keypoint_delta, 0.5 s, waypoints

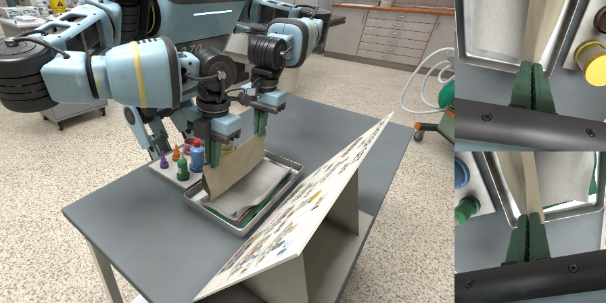R -24 350 503, -1 100 -2, 79 0 -62, 2. L 98 347 650, 0 100 0, -78 0 63, 2. Base. Camera 472, 1 54 84, 100 -3 0

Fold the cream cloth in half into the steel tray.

R521527484503500497496500502 L520528484503500498496500503 B500500500
